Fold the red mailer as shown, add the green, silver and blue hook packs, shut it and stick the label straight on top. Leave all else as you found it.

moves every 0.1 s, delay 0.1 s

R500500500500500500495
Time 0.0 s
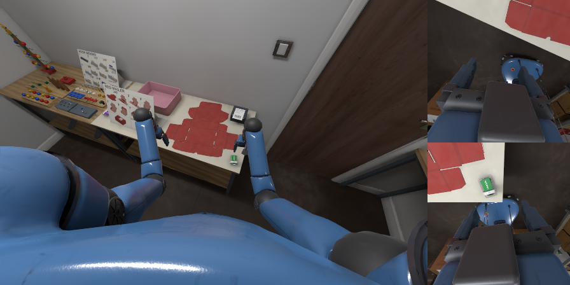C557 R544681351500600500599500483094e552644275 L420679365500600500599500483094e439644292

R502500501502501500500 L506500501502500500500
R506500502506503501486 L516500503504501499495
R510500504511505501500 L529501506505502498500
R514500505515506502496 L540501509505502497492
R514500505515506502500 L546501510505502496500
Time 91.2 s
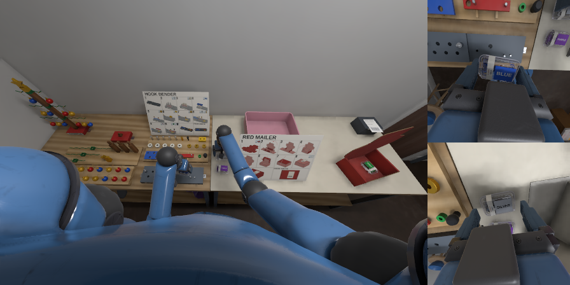C557 R515705358502600500600498502091e540638283 L460673322503598518599500483081e446651240

R500516500
R500508500
hold
hold
R500499499500500500497
hold
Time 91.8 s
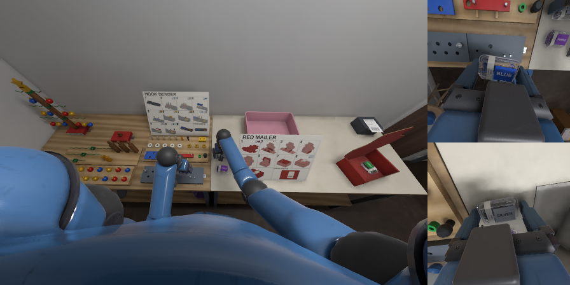C557 R515710358502600500600498502091e539638284 L460673322503598518599500483081e446651240

R500500500
hold
hold
R500499500500500500497
hold
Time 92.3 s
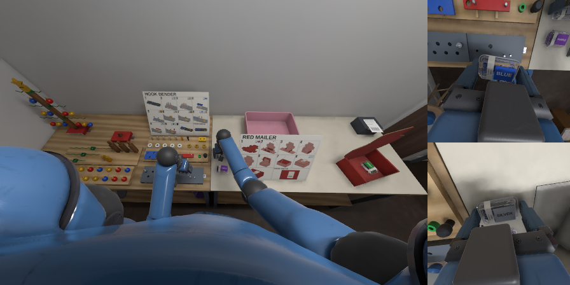C557 R515710358502600500600498502088e539638283 L460673322503598518599500483081e446651240

R500500500500500500497
hold
R500500500500500500497
hold
R500500500500500500497
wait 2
R499489499
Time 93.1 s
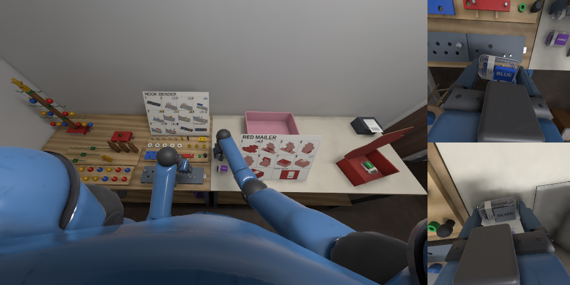C557 R515710358502600500600498502081e539638284 L460673322503598518599500483081e446651240

R497476499
R494464497
R491456493501501500500
R488456483501502500500
R487462472501503500500
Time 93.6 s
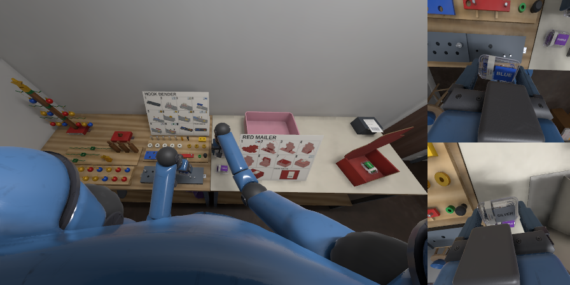C557 R511690354502600501600498500081e539640279 L460673322503598518599500483081e446651240

R489471463502504501500
R493479456504504502500
R496484452505504503500
R499486451506504504500
R506488452507504504500
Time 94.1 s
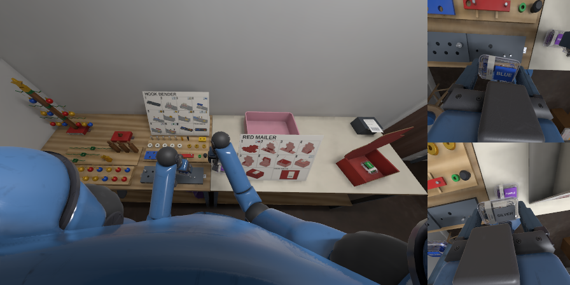C557 R507678333499600509600502494081e542647264 L460673322503598518599500483081e446651240

R515490455506504504500
R529493465504504503500
R541496475503503501500
R547498481502503499500
R547499485501503498500
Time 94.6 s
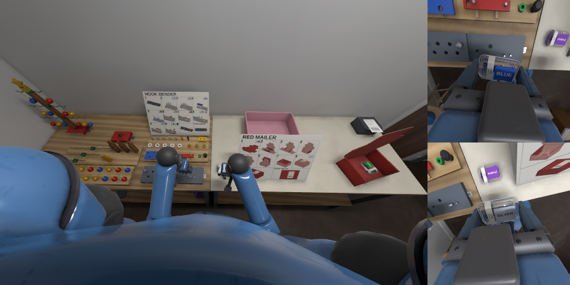C557 R522674314495598519599508488081e554652240 L460673322503598518599500483081e446651240

R538499489500502498500
R527499492500502499500
R514500496
hold
hold
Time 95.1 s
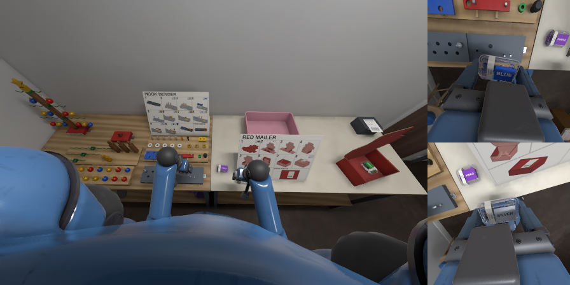C557 R537674309497598520599506484081e558652229 L460673322503598518599500483081e446651240

R500499500500500499500
hold
hold
R500500500
B500499500
B500496501
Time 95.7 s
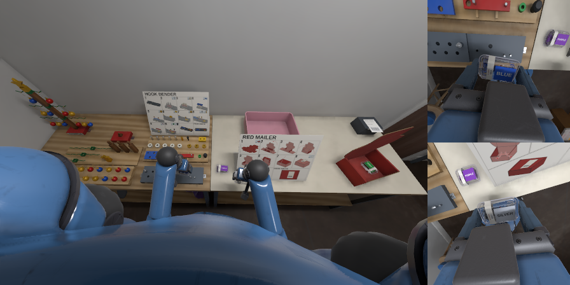C557 R537673309498598520599505484081e558652229 L460673322503598518599500483081e446651240

B500492502
B499488502
B499485502
B499483503
B499480504
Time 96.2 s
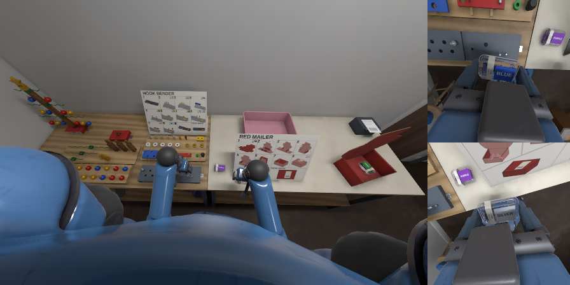C557 R537673309498598520599505484081e557652229 L461673322503598518599500483081e445651241

B499477505
B499474505
B499471505
B499468506
B498465507
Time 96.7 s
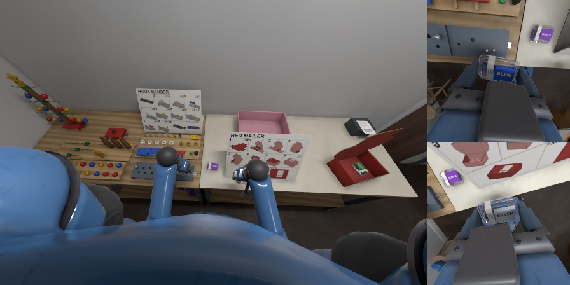C557 R537673309498598520599505484081e556652229 L461673322503598518599500483081e445651241

B498463507
B498461507
B498458508
B498456509
B498454509
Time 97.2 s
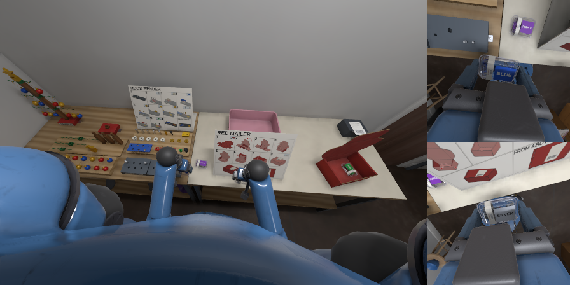C557 R537673309498598520599505484081e556652229 L461673322503598518599500483081e444651241

B498452509
B498449509
B498448510
B498446510
B498445510
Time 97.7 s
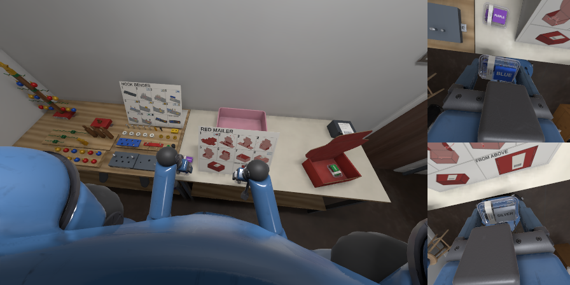C557 R537673309498598520599505484081e558652229 L461673322503598518599500483081e446651240

B498443511
B498442511
B497441511
B497441511
B498440512
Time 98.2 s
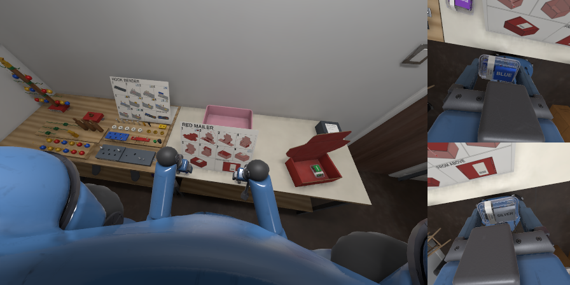C557 R537674309498598520599505484081e554652229 L460673322503598518599500483081e443651241

B498439512
B497438512
B497438511
B498438511
B498438512
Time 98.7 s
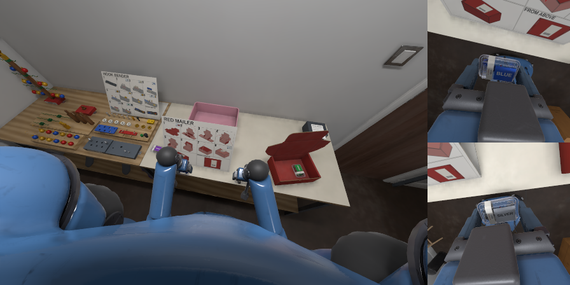C557 R537673309498598520599505484081e554652229 L460673322503598518599500483081e443651241

B498438512
B497439512
B497439511
B497440511
B498441511
